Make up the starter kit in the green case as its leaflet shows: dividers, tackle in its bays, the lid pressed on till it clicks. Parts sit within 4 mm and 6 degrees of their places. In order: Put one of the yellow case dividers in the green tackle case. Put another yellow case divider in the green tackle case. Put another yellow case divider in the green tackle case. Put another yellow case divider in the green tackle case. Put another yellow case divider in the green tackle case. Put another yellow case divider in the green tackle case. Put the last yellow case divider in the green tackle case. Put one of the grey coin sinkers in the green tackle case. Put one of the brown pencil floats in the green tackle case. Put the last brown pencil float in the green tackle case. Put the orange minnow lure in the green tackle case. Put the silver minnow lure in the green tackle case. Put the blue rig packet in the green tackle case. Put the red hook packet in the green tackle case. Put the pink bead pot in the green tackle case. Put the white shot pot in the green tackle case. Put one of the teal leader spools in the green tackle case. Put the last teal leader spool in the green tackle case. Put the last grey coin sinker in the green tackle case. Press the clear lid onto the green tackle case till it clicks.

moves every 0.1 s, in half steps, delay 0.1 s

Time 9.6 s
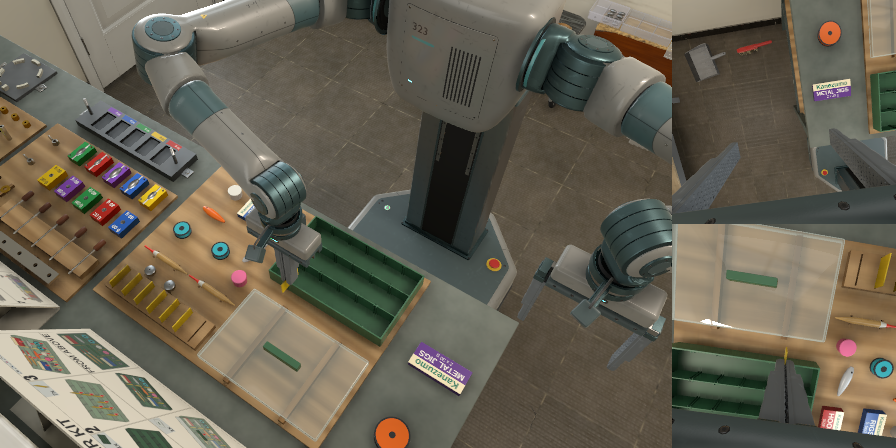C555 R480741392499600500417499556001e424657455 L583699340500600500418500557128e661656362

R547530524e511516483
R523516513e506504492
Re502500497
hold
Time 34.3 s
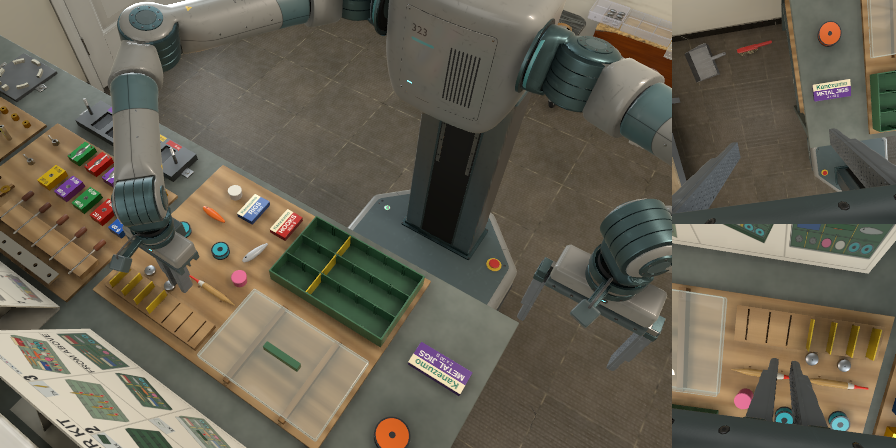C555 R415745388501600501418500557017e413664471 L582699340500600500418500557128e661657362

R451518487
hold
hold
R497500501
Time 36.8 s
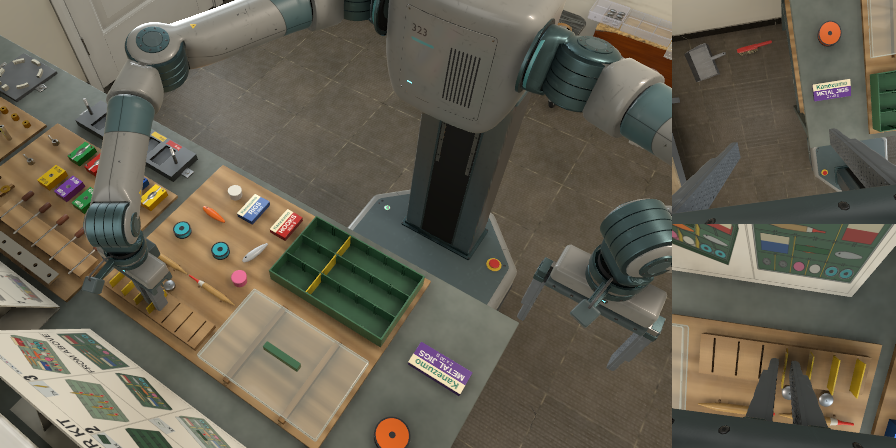C555 R406753385500600500418500557017e415669468 L583699340500600500418500557128e661657362

hold
hold
R501496503
R501484503
R501470503
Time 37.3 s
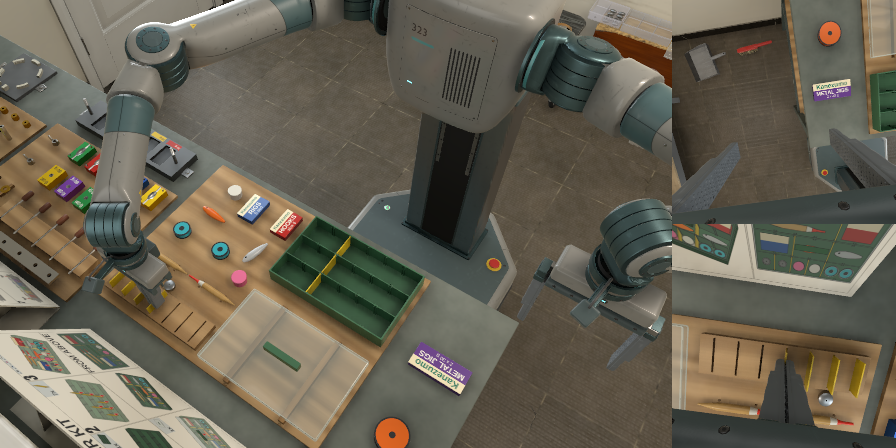C555 R406753385500600500418500557001e415669468 L582699340500600500418500557128e661657362

R501450503
R505440503
R532440510
R566448520
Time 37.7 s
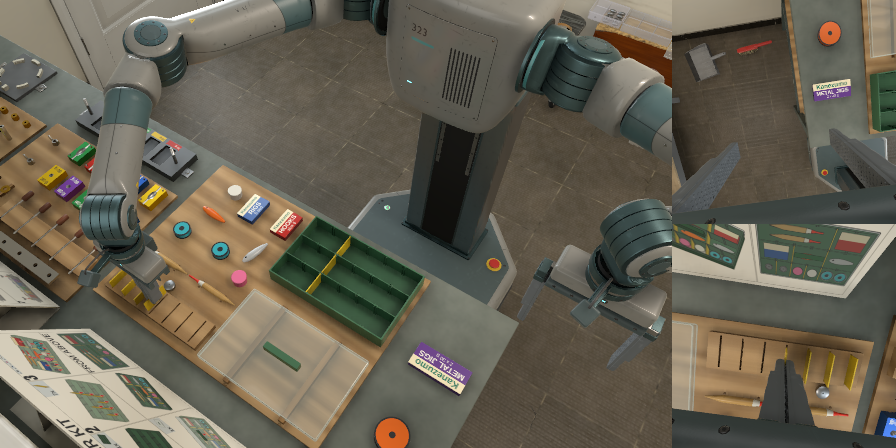C555 R407746385500600500418500557001e414664469 L583699340500600500418500557128e661657362

R599462528
R618472533e494470516
R628482535
R634486537
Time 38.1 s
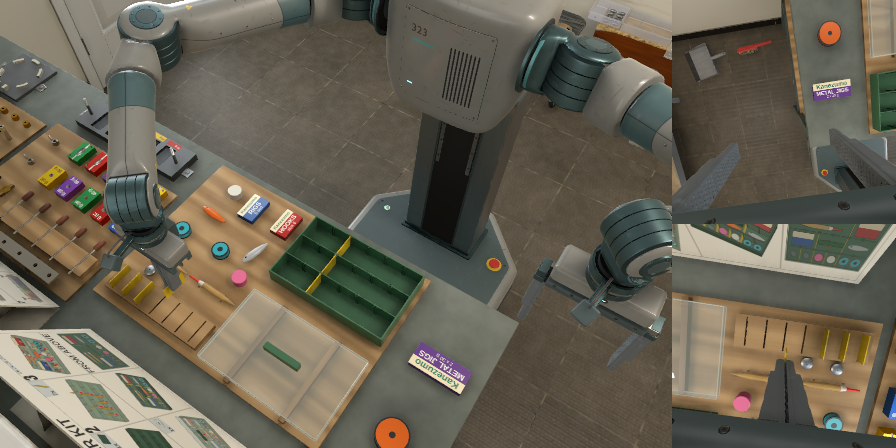C555 R425739389499600500418499557001e413659473 L583699341500600500418500557128e661657362

R636490538
R637492536
R635494535
R635496535
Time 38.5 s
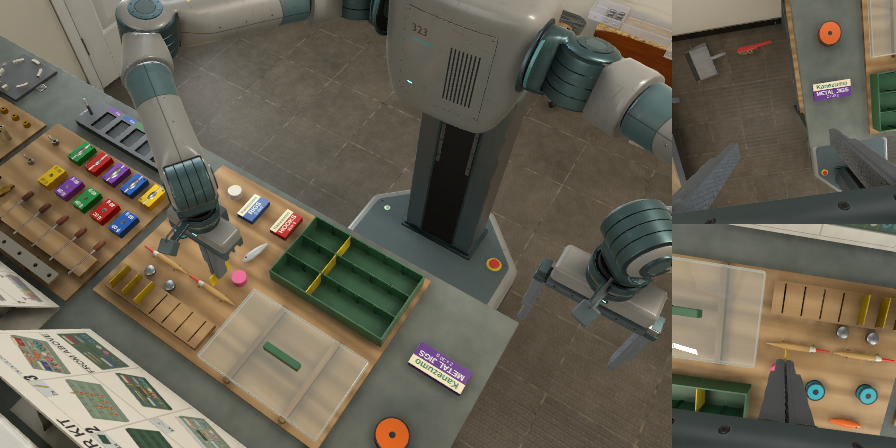C555 R445738394499600500418499557001e414656472 L583699340500600500418500557128e661657362

R636498538e522490464
R636500538e525490459
R636500538e533488450
R635502535
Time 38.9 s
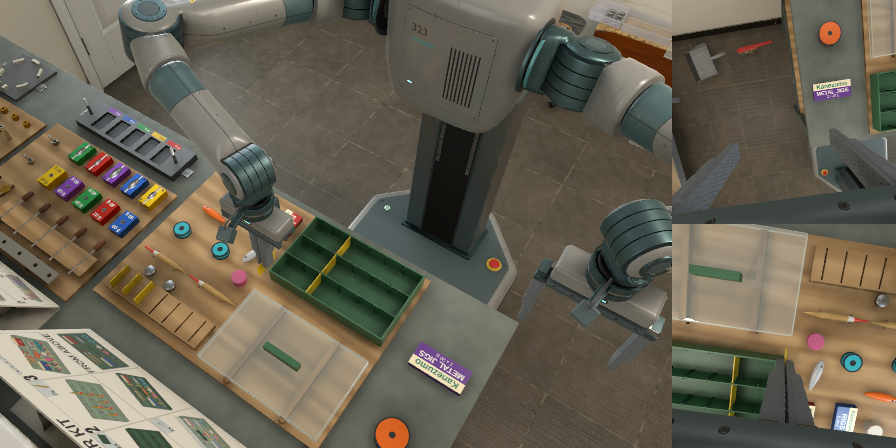C555 R467738399499600500418499557001e418654465 L583699340500600500418500557128e661657362

R635504535
R634506537
R634510537
R628514535
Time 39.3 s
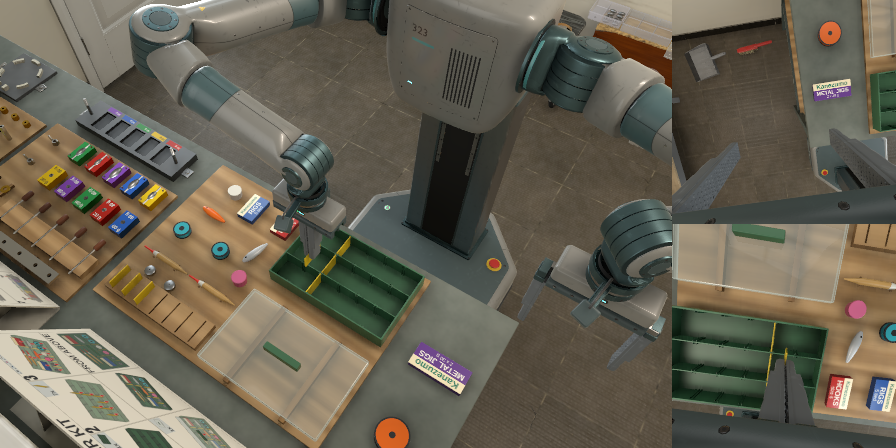C555 R489739405499600500418499557001e426654455 L583699340500600500418500557128e661657362

R610522530
R583528524
R549524516
hold
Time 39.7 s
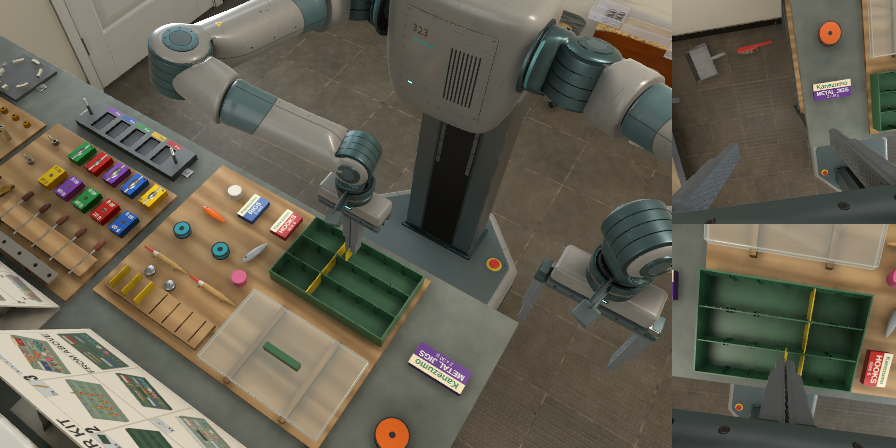C555 R507743409499600500418499557001e434656445 L583699340500600500418500557128e661657362

hold
hold
hold
hold
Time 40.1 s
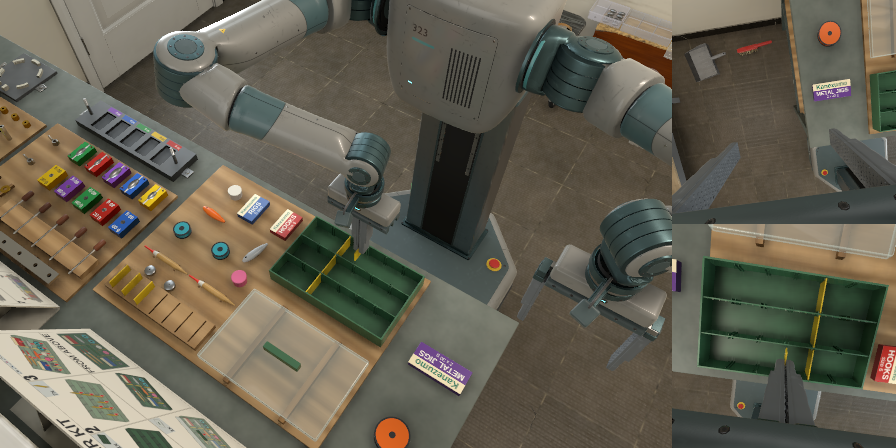C555 R509744410500600500418500557001e434657445 L583699340500600500418500557128e661657362

R499500502
R500504500
R502508501
R502510501e502502497
R501512503
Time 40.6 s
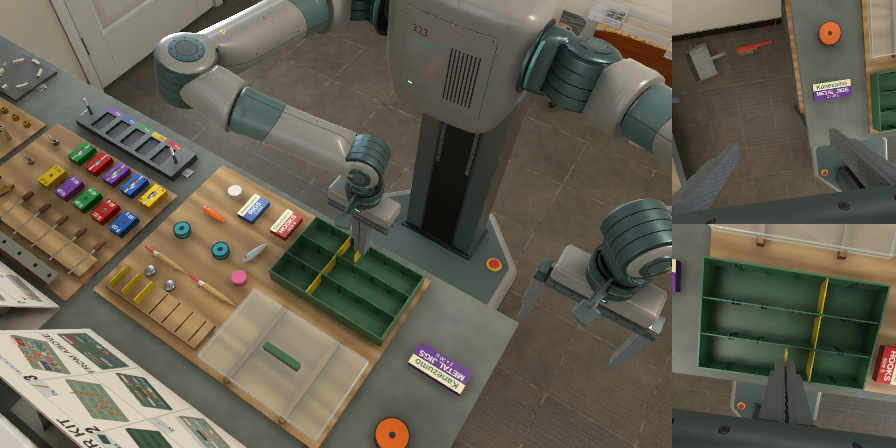C555 R509745409500600500418500557001e434658445 L583699340500600500418500557128e661657362

R501512503
R501512503
R501514503
R501514503
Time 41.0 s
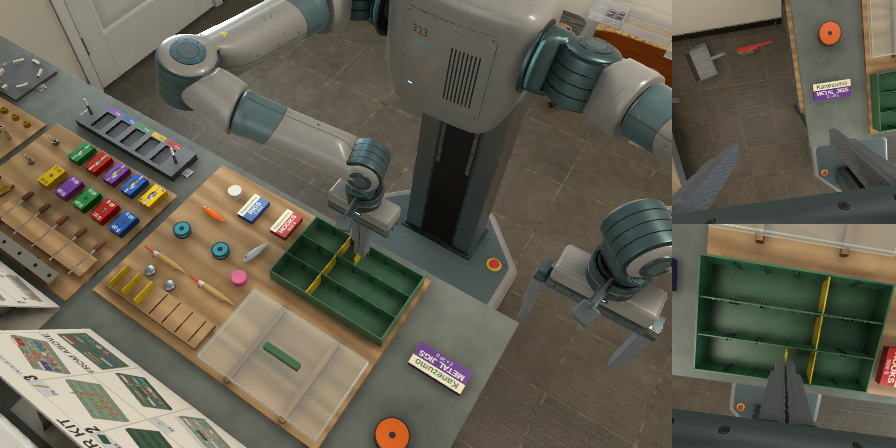C555 R509748409500600500418500557001e435658444 L583699340500600500418500557128e661657362

R499514502
R499512502
R499512502
R499512504
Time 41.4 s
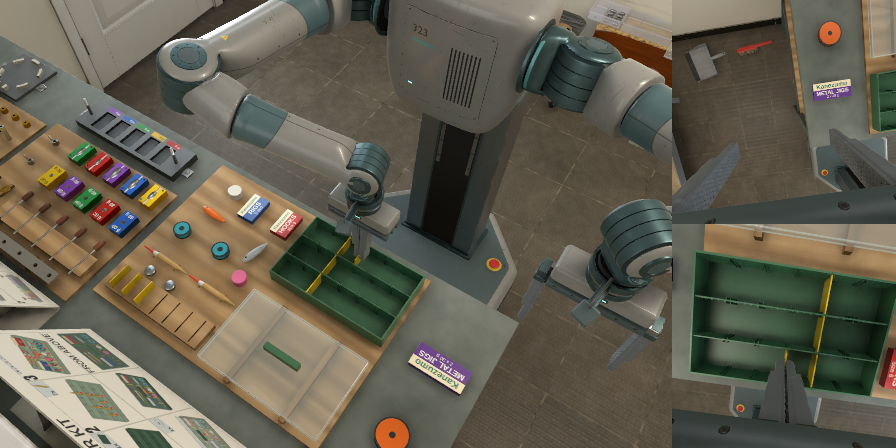C555 R509750409500600500418500557001e435660444 L583699340500600500418500557128e661657362

R499514504
R501514503
R501514503
R499510502
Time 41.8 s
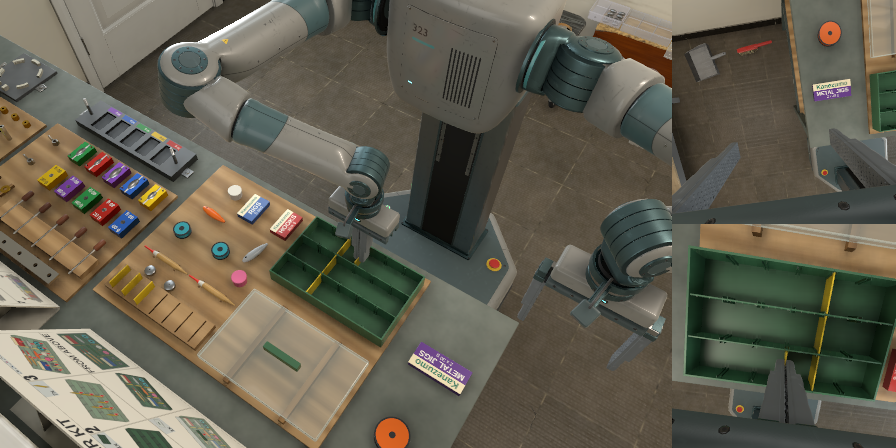C555 R509753409500600500418500557001e435662444 L583699340500600500418500557128e661657362

R499506502
hold
hold
R501500503498500499513
hold
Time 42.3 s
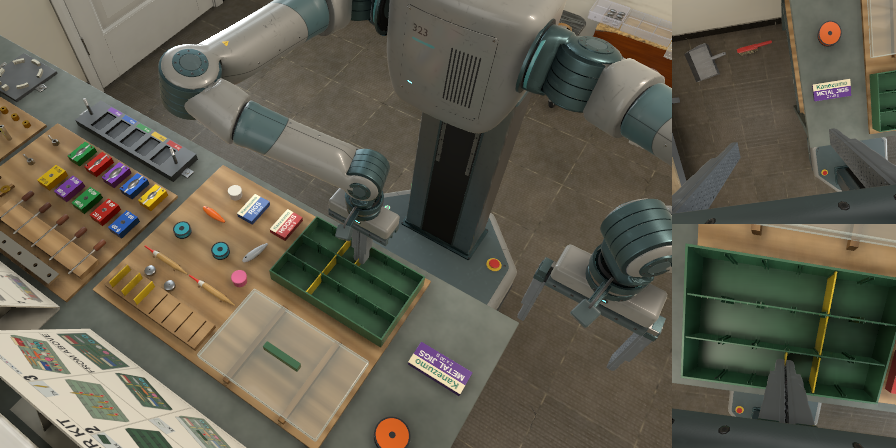C555 R509753409500600500418500557001e435663444 L583699340500600500418500557128e661657362

hold
hold
R501494503
R501476503
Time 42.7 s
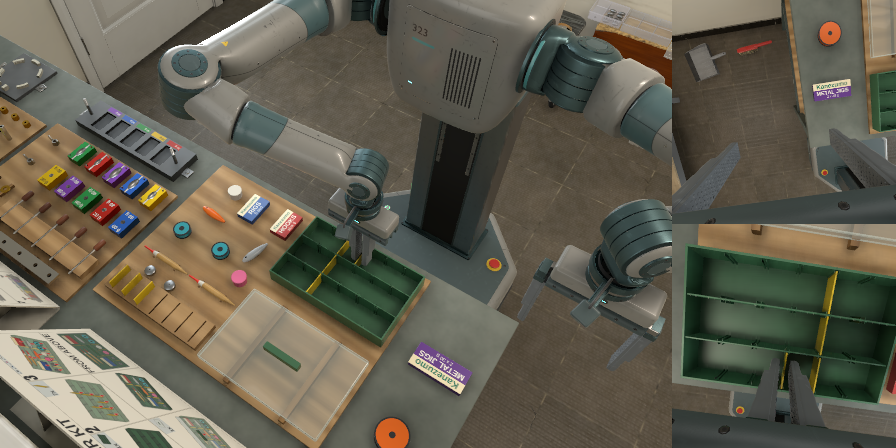C555 R509753409500600500418500557014e434663444 L583699340500600500418500557128e661657362

R494456501
R462448496
R427452490
R390464484
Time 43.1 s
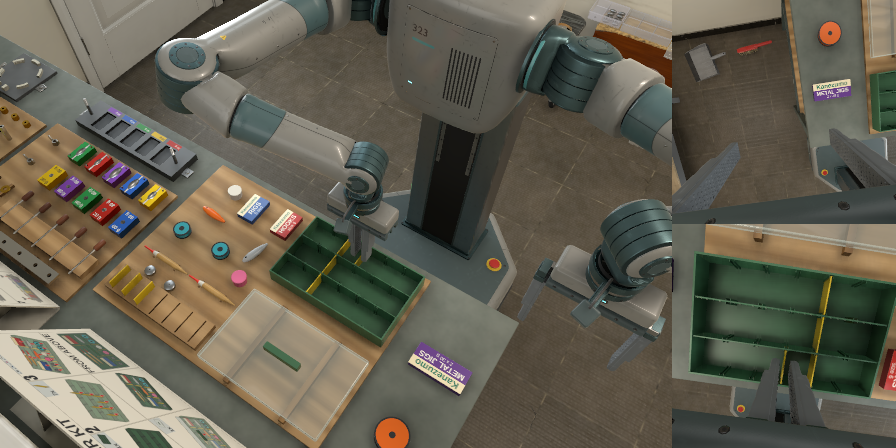C555 R506747409500600500418500557014e431658448 L583699340500600500418500557128e661657362

R372472479500500500503
R360482479e443490575
R359488477
R356490478
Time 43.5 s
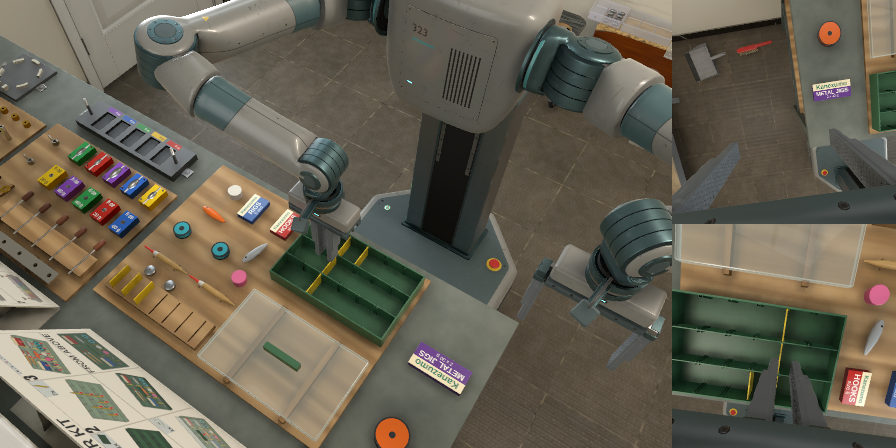C555 R482743405501600500418501557017e421656461 L582699340500600500418500557128e661657362

R356492478
R356494478
R356498478
R356498478e477504542
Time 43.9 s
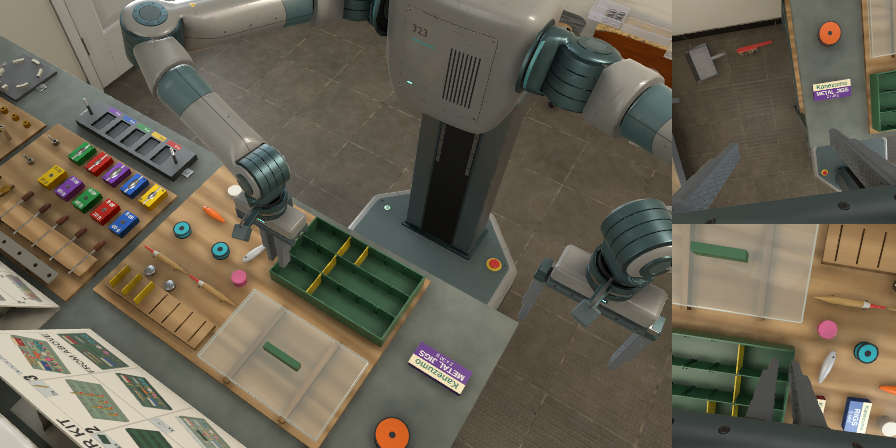C555 R458742400501600500418501557017e414658471 L582699340500600500418500557128e661657362

R354500477
R354502477
R356504478
R356506478
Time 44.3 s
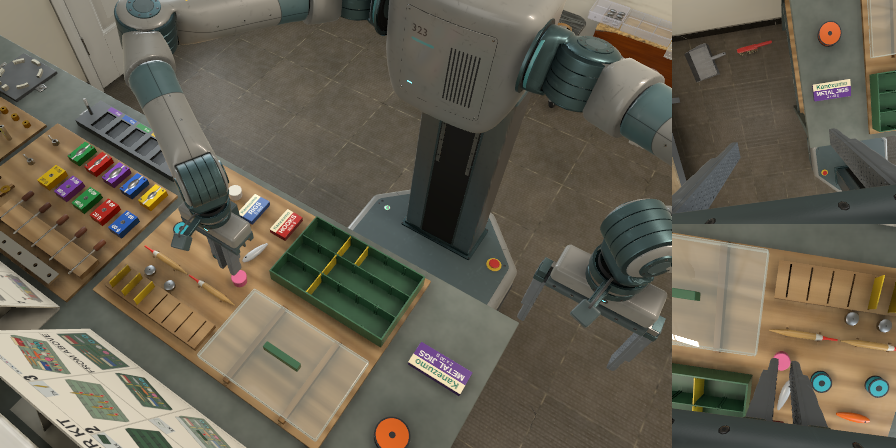C555 R434742396501600500418501557017e411659477 L583699340500600500418500557128e661657362

R357508476
R357512476
R361514477
R384520483
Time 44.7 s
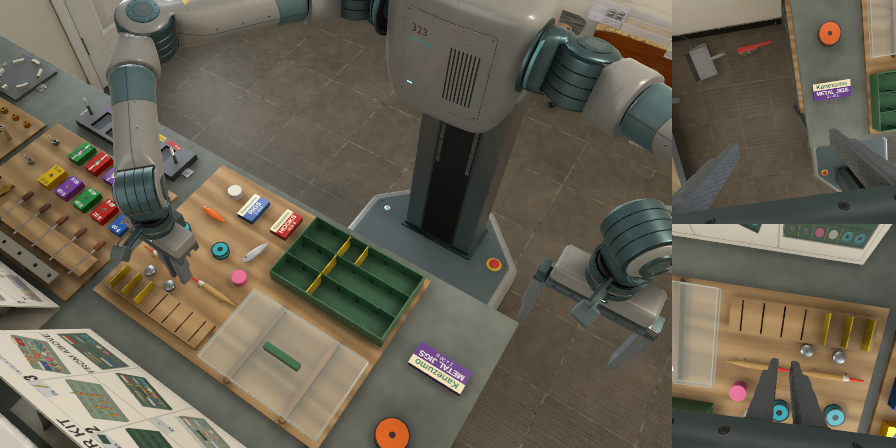C555 R413744393501600500418501557017e411663477 L582699340500600500418500557128e661657362

R412524487
R448518492
hold
R493502500
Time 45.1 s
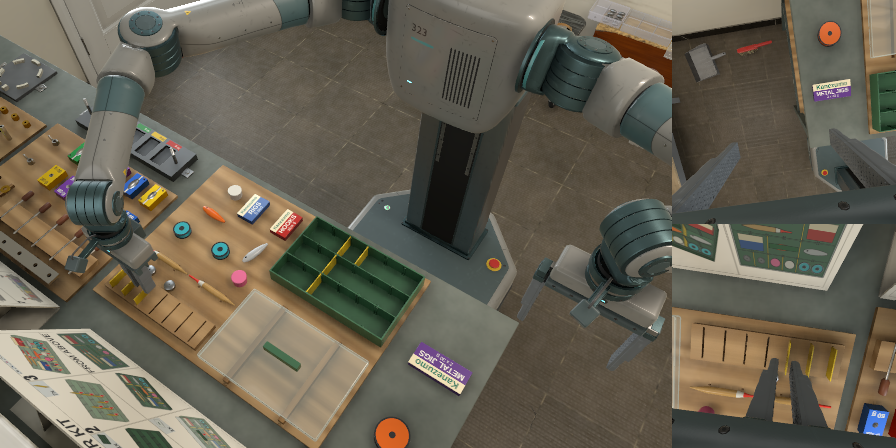C555 R399748390501600500418501557017e412666474 L582699340500600500418500557128e661657362

hold
hold
R498508499
R497516498
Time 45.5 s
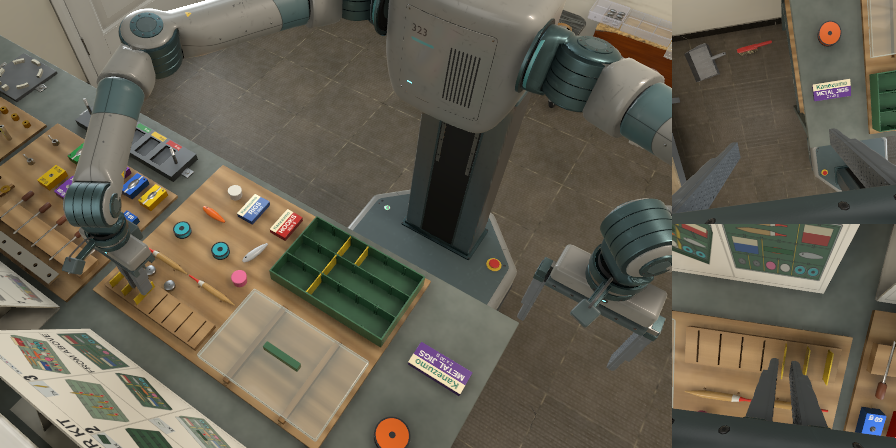C555 R399748390500600500418500557017e412666474 L583699341500600500418500557128e661657362

R497522498
R500522500
R501520503
R501516503
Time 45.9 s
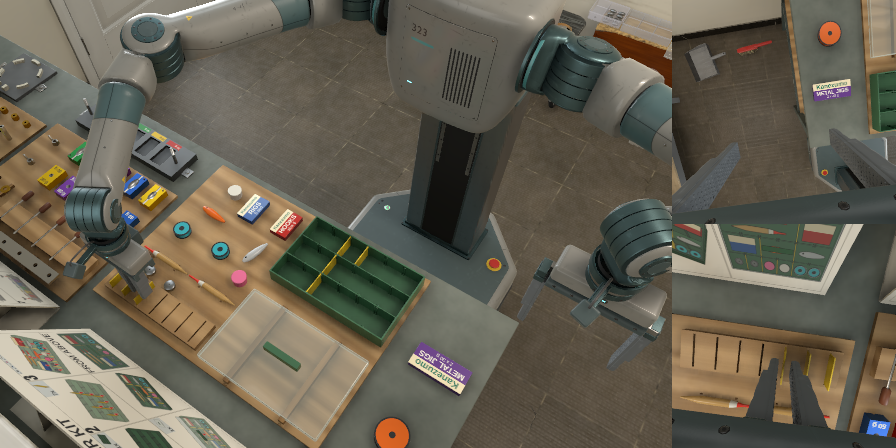C555 R399752390500600500418500557017e412668473 L582699340500600500418500557128e661657362

hold
R499504502
hold
hold
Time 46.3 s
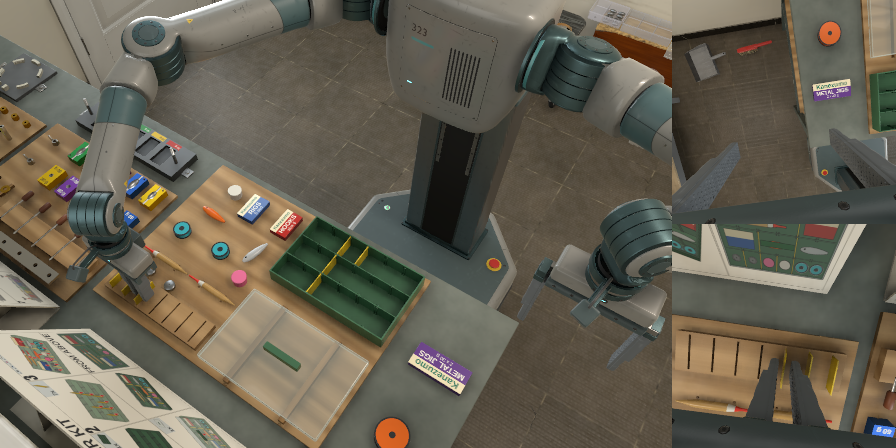C555 R399753390500600500418500557017e412669473 L582699340500600500418500557128e661657362

R501498503
hold
R501498503500500500483
hold
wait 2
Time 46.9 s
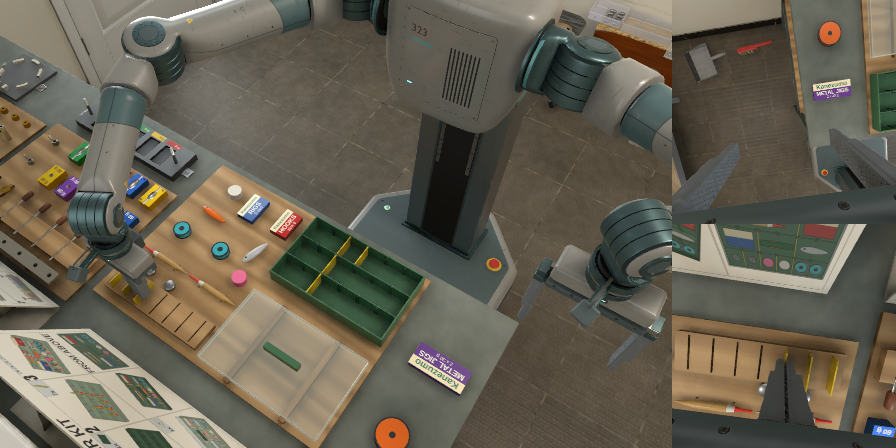C555 R399753390500600500418500557001e412669473 L582699340500600500418500557128e661657362

R501490503
R501478503
R501460503
R501444503
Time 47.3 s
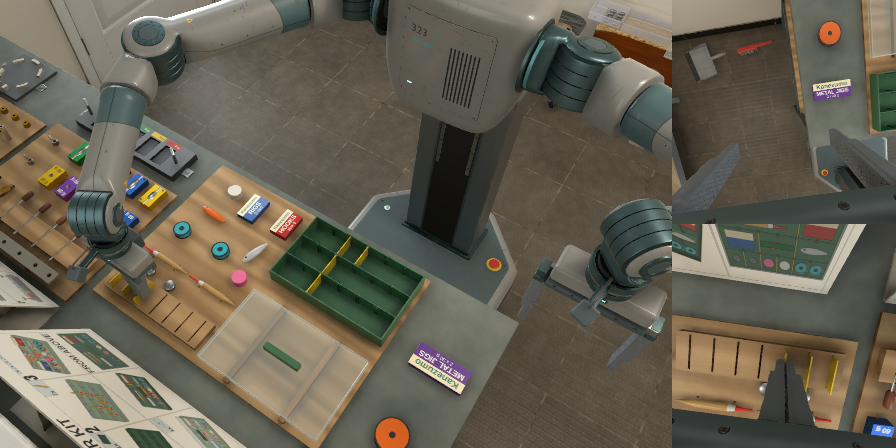C555 R398752390500600500418500557001e412668473 L582699340500600500418500557128e661657362

R519440503e502462501
R555444503
R593454505
R621466506
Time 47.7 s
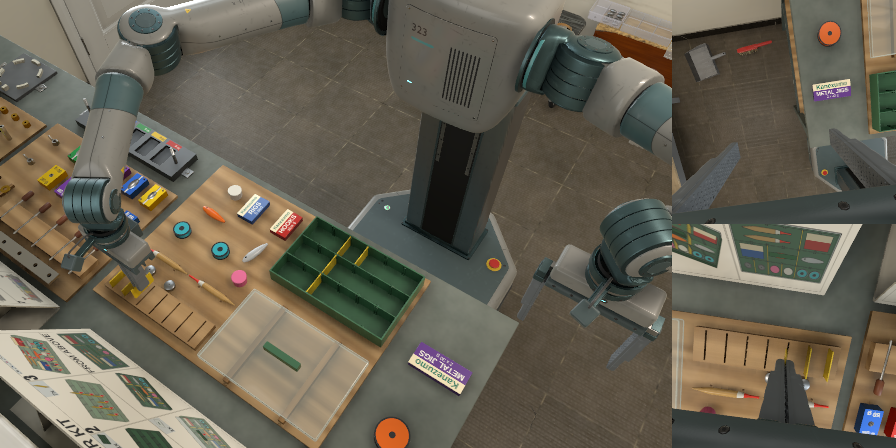C555 R406742390500600499418500557001e412661474 L582699340500600500418500557128e661657362

R637478508
R644484508
R647488507
R647490507
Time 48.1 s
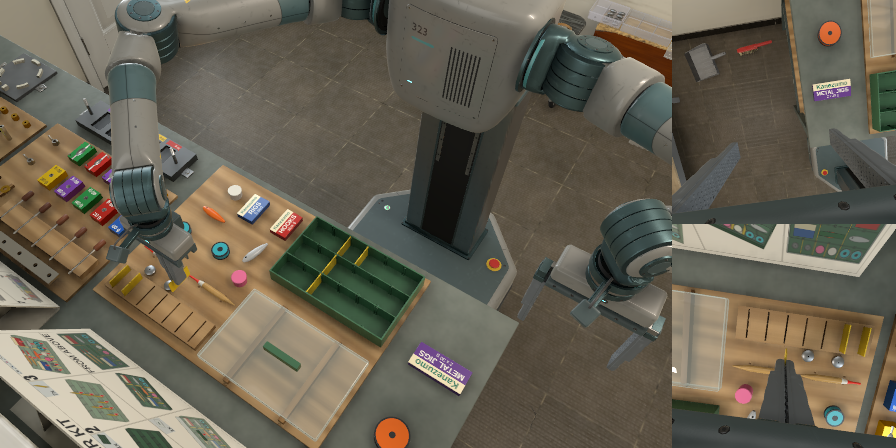C555 R425739390499600499418500557001e413658473 L583699340500600500418500557128e661657362

R647494507e524484461
R647494507
R648496505
R647498507
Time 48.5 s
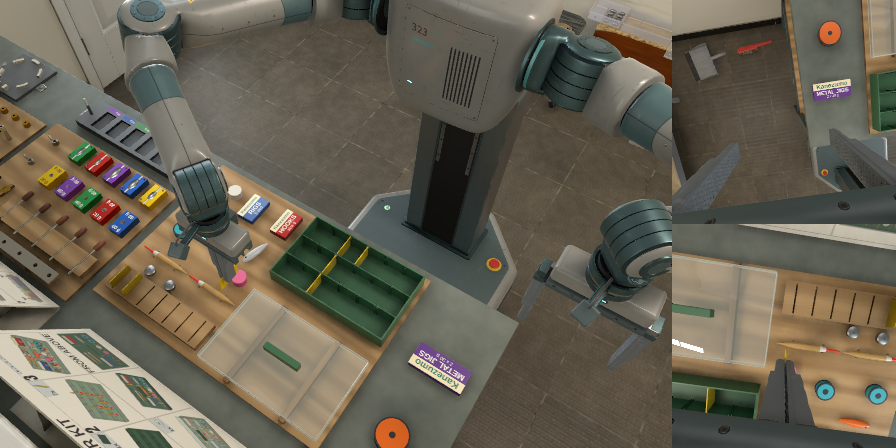C555 R453738391499600500418500557001e417655467 L583699340500600500418500557128e661657362

R647500507
R647500507
R647502507
R647504507e561496427
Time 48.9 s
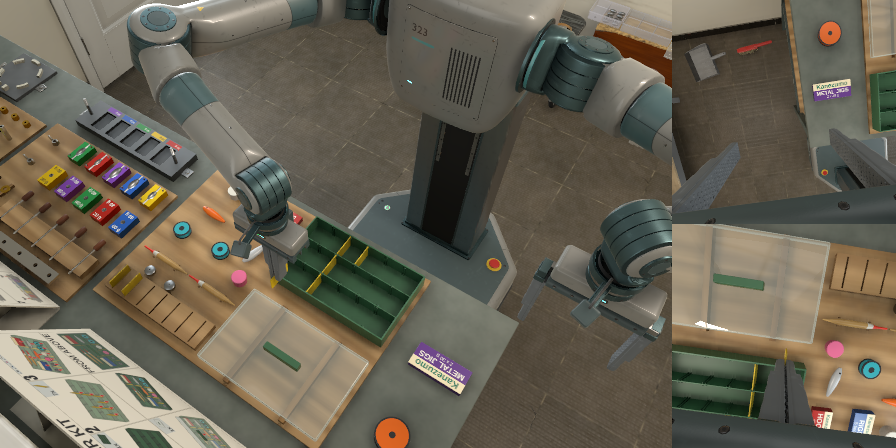C555 R477738391499600500418500557001e424654456 L583699340500600500418500557128e661657362

R646508509
R644512508
R630520508
R605528505
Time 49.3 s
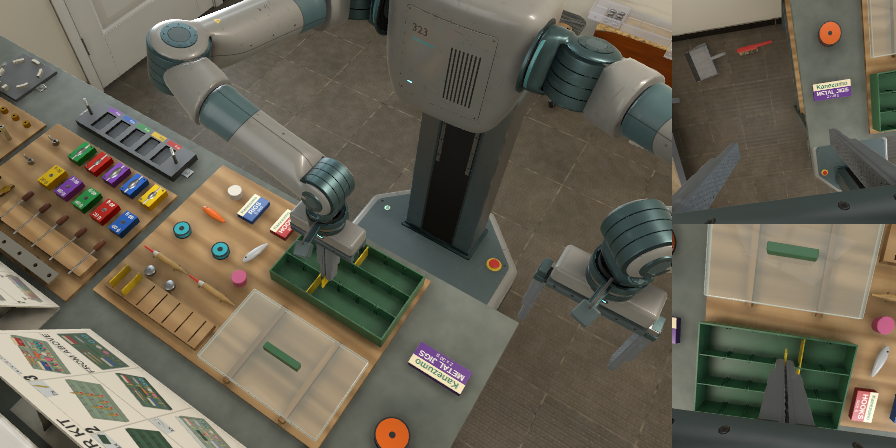C555 R498740392499600500418500557001e436654443 L583699340500600500418500557128e661657362

R572528505
R538518504
hold
hold
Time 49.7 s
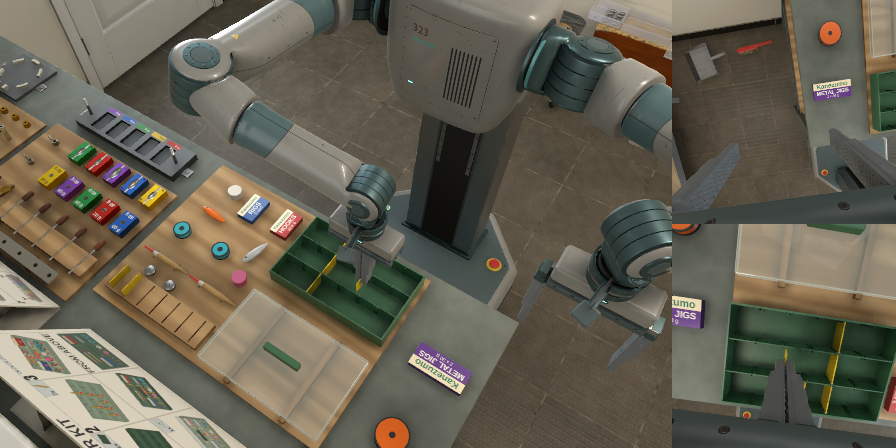C555 R510744392500600500418500557001e442657438 L583699340500600500418500557128e661657362

hold
hold
hold
R501502503
R500504500
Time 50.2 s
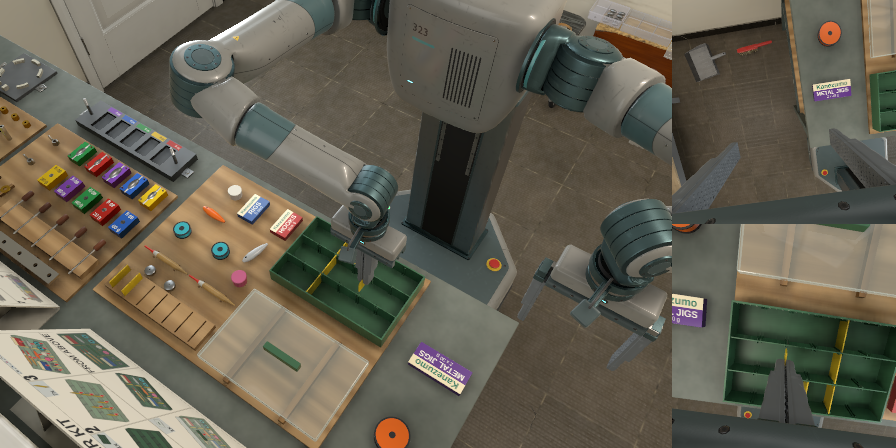C555 R510744392500600500418500557001e442657438 L583699340500600500418500557128e661657362

R500508500
R499510502
R501512503
R501514503
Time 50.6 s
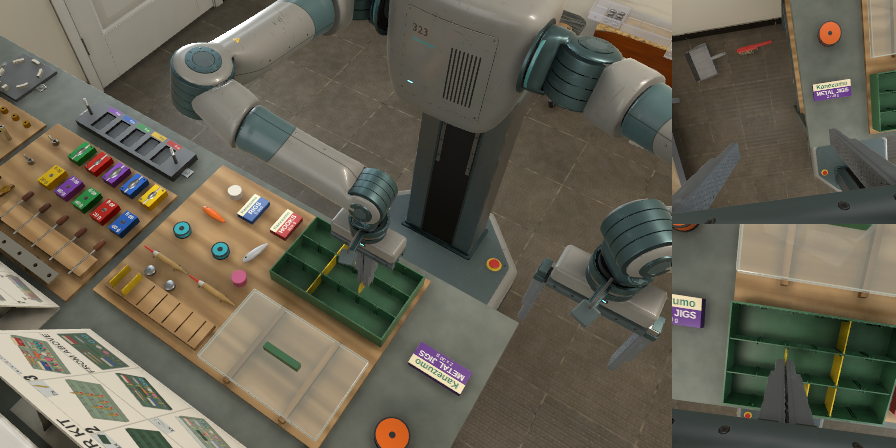C555 R510746392500600500418500557001e442658438 L583699340500600500418500557128e661657362

R501514503
R501514503
R499512502
R499512502
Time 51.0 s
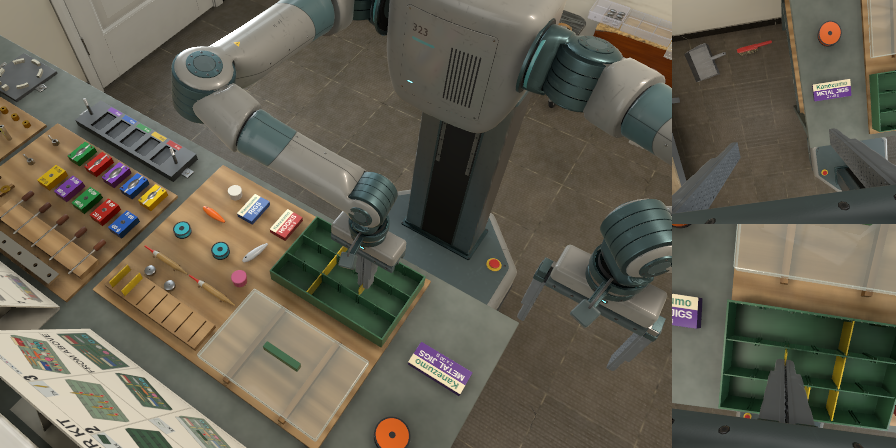C555 R510748392500600500418500557001e442660438 L583699340500600500418500557128e661657362

R499512502
R501514503
R501514503
R501514503
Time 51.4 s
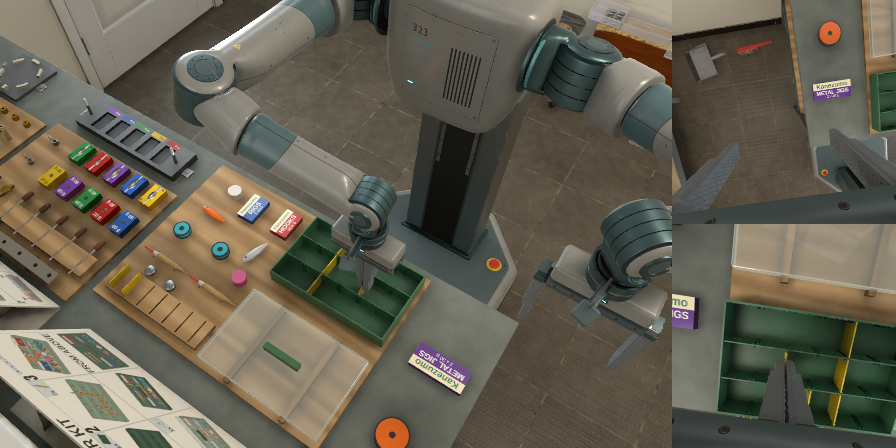C555 R510751392500600500418500557001e442661438 L583699340500600500418500557128e661657362

R499512502
R499512502
hold
hold
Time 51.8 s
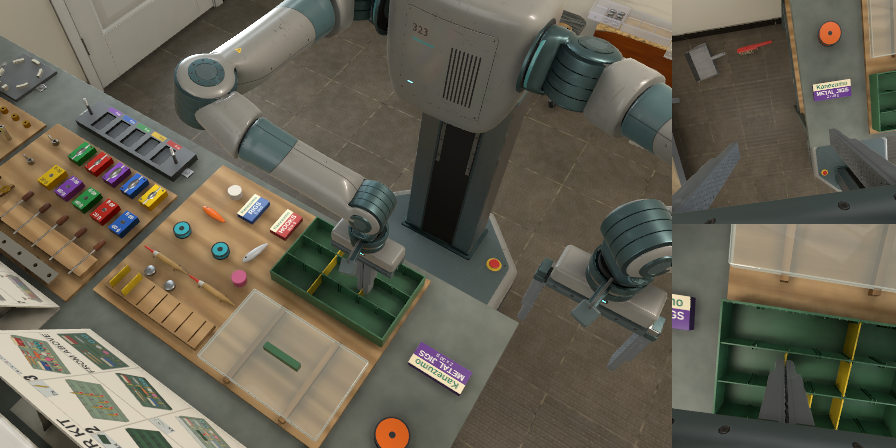C555 R510753392500600500418500557001e442663437 L583699340500600500418500557128e661657362

hold
R499500504500500500513
hold
hold
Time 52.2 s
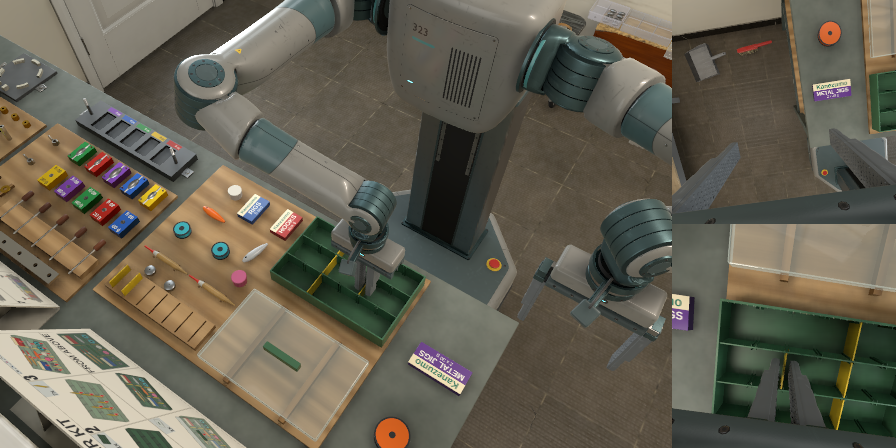C555 R510753392500600500418500557014e442663437 L583699340500600500418500557128e661657362

hold
R501494503
R501476503e503482499
R494456501
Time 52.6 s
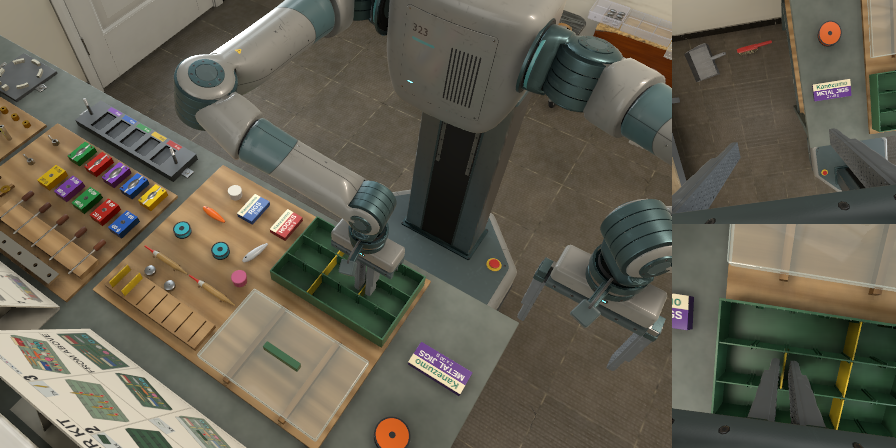C555 R510752392500600500418500557014e442662437 L583699340500600500418500557128e661657362

R464448503
R430452504
R395464506
R373474506500500500503
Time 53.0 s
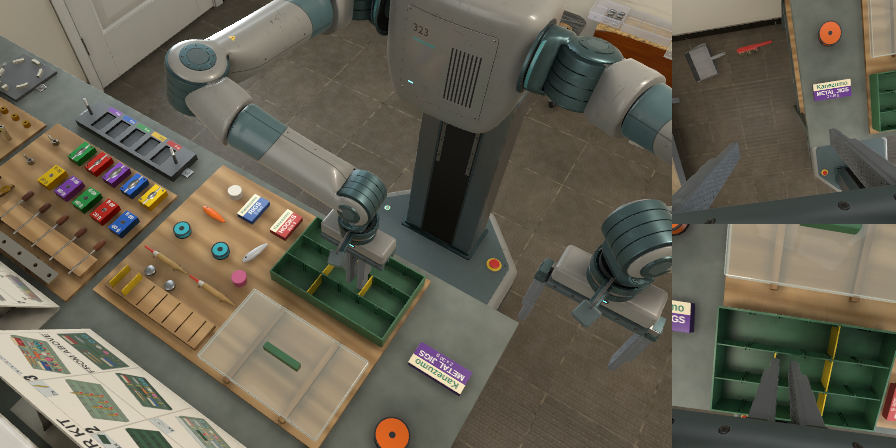C555 R498744392500600500418500557014e436657443 L583699340500600500418500557128e661657362

R365482508
R363488507e434498574
R361490506e439498573
R360492505e446500570
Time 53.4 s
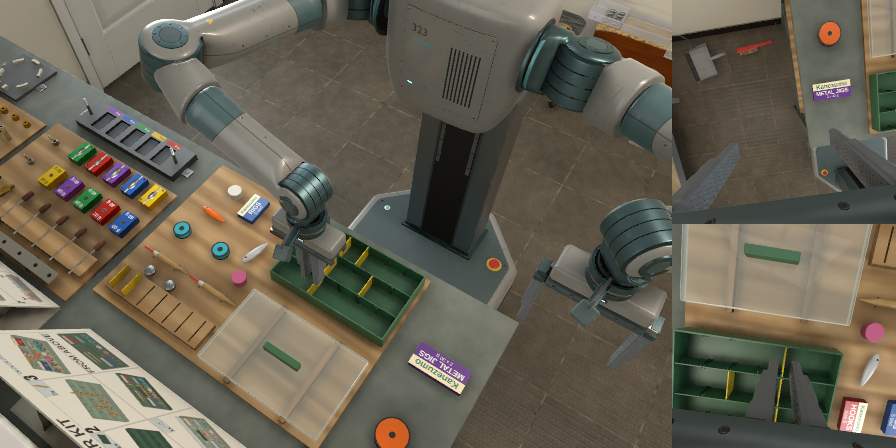C555 R479743393500600500418500557017e424656456 L582699340500600500418500557128e661657362

R359494506e453500567
R359496506
R359496506
R360498507
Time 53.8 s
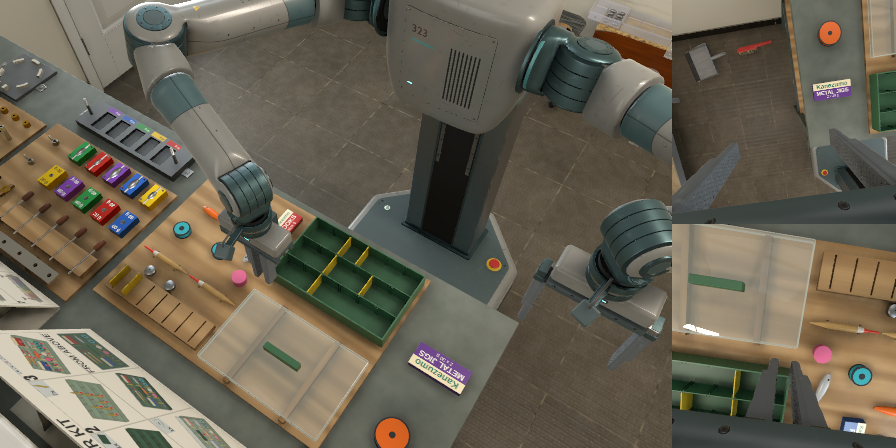C555 R452742393500600500418500557017e416657467 L583699340500600500418500557128e661657362

R360500507
R360502507
R359502506
R359504506
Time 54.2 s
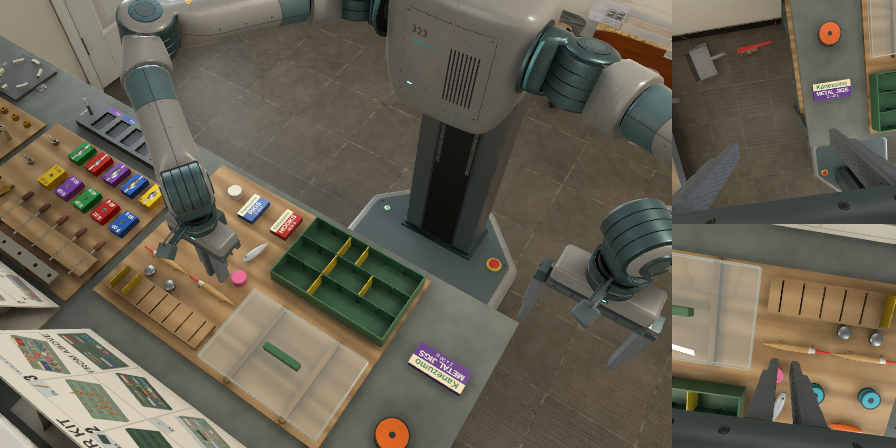C555 R429743394501600500418500557017e412659475 L583699340500600500418500557128e661657362

R360506507e488514521
R360508507e493512510
R360510507
R366514506
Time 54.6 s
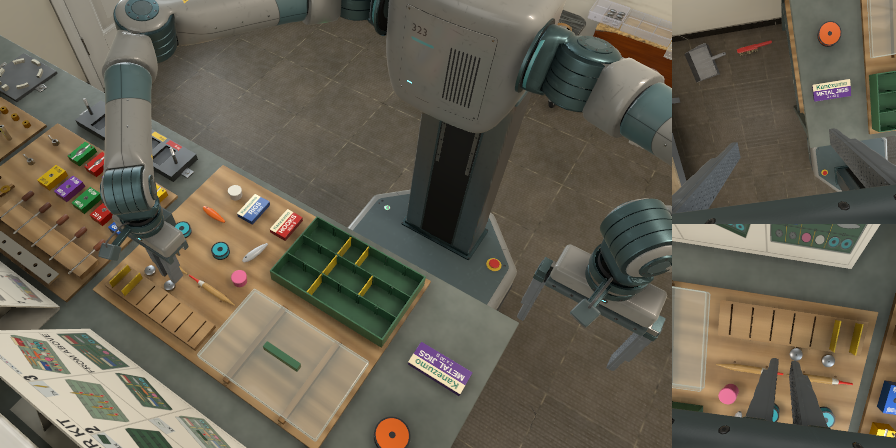C555 R409744395501600500418500557017e410661479 L582699340500600500418500557128e661657362

R386520505
R415522505
R449516504
hold
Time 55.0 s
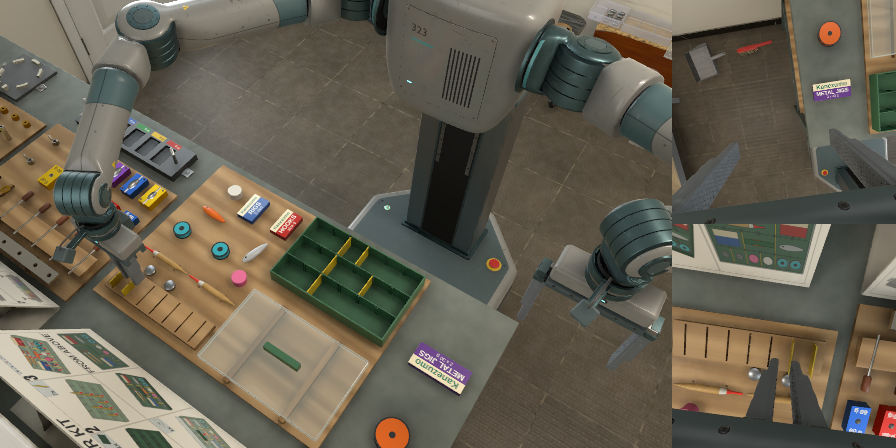C555 R393747395501600500418500557017e410665478 L582699340500600500418500557128e661657362

hold
R499500502
hold
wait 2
R500508500
